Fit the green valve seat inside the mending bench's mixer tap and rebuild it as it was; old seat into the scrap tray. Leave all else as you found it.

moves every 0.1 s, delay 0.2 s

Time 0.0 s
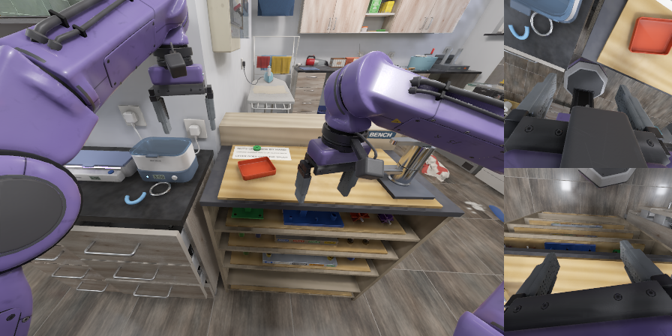C538 R541572313500600500402500481094e613541277 L466545343500600500598500518094e449528270 E489537

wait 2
Le499496498
Le499492496
Re502497501 Le498487494
Re503495502 Le498483492
R500501500e503494502 L500500500e497479491
Re504493502 L500501500e497476490
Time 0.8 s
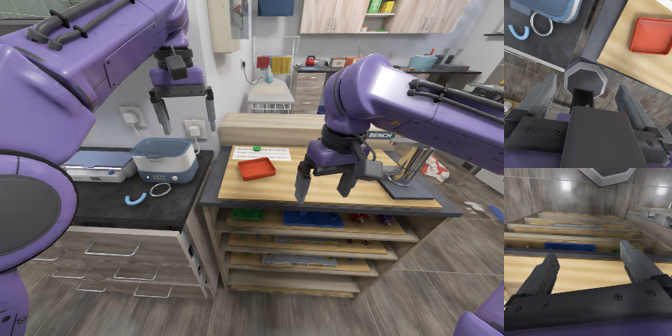C538 R541573313500600500402500481094e613542277 L466547343500600500598500518094e448526268 E489537

Re504491503 Le497474490
Re504490503 Le498472490
Re505489503 Le498470491
Re505488503 Le498469491
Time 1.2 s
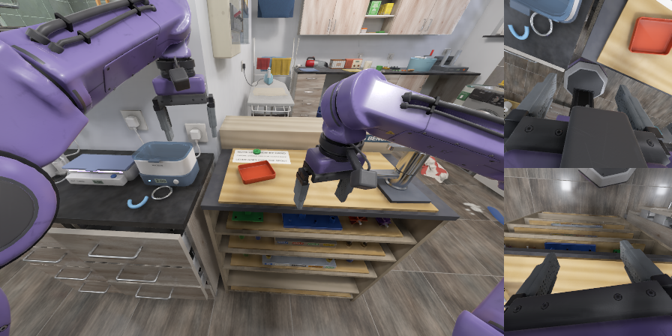C538 R541579313500600500402500481094e614545278 L466553343500600500598500518094e448524265 E489537

Re505487504 Le498468492
Re505485504 Le499467492
Re505485504 Le499466493
Re505484503 Le499466494
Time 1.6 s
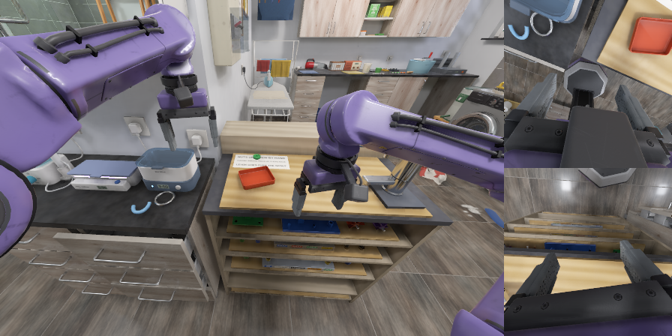C538 R541585313500600500402500481094e616547279 L466559343500600500598500518094e447521263 E489537

Re505483503 Le499467496
Re504483503 L499500500e500468497
Re504483503 Le500469498
Re504483503 Le500470498
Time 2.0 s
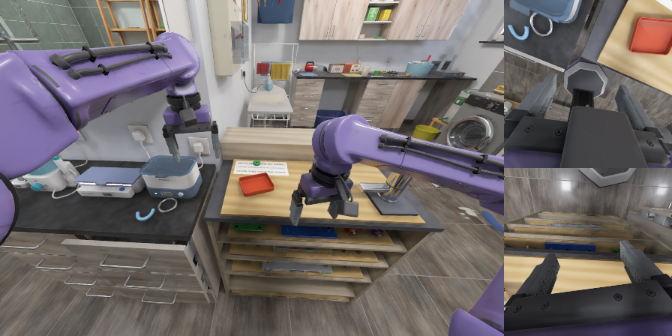C538 R541596314500600500402500481094e618552280 L466570343500600500598500518094e447521261 E489537

Re503483503 Le500471499
Re503483503 Le501472500
Re503483503 Le501472501
Re502482503 Le501472501
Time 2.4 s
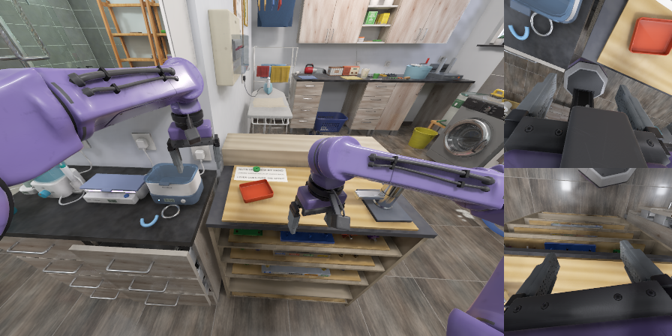C538 R541605313500600500402500481094e619556281 L466579343500600500598500518094e447521261 E489537

Re502482503 Le501472502
Re502481503 Le501473503
Re502481503 Le501473503
Re501481503 Le501474504
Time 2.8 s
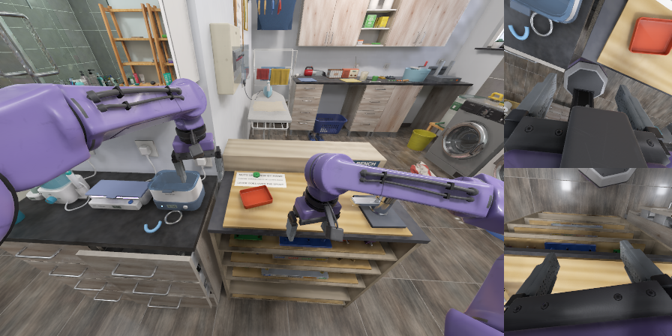C538 R541613313500600500402500481094e619558282 L466587343500600500598500518094e447520262 E489537

R500499500e501483503 L500499500e501476504
R500499499e501485503 Le501480503
Re500488502 Le501483503
Re500490502 L500499499e501487502
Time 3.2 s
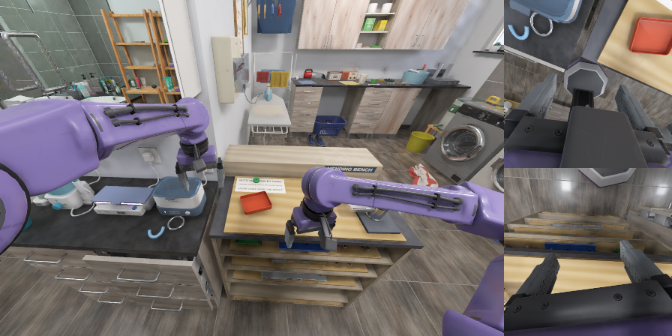C538 R541622313500600500402500481094e620563283 L466596343500600500598500518094e448522263 E489537

Re500491502 Le501489502
hold
Re500495501 Le500493501
R500499500
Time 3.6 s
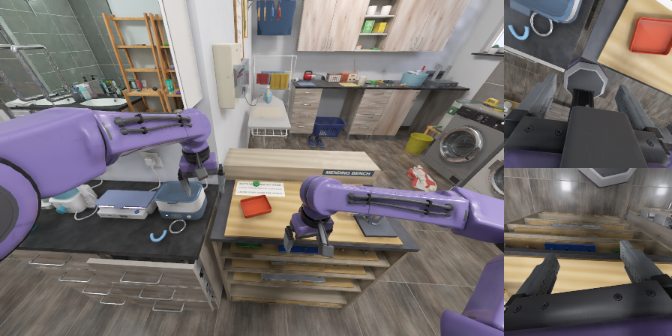C538 R541626313500600500402500481094e620564284 L466600343500600500598500518094e448523264 E489537

hold
hold
hold
hold
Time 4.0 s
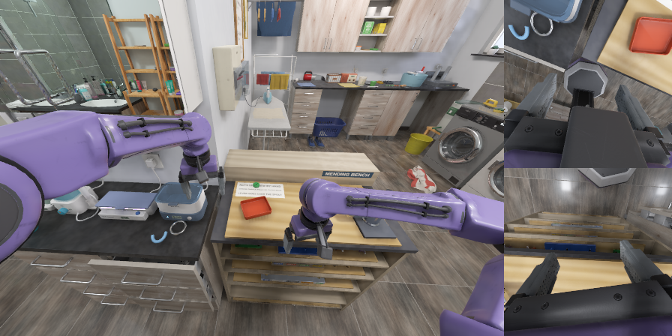C538 R541628313500600500402500481094e620564284 L466602343500600500598500518094e448523264 E489537

B500500496
B500500489
L500499500 B500500480
L501499500 B500500472
B500500464
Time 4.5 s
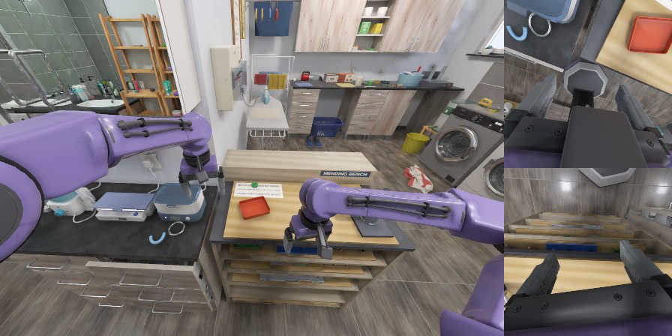C538 R542628313500600500402500481094e620564284 L466602343500600500598500518094e448523264 E489537

B500500457
L501500500 B500500450
B500500444
R501500499 B500500438
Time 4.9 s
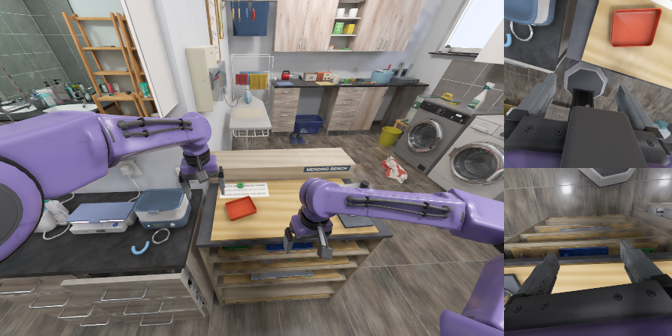C538 R541628313500600500402500481094e618564286 L466602343500600500598500518094e447523263 E489537

L501499500 B500500432
L501499500 B500500427
B500500423
B500500420
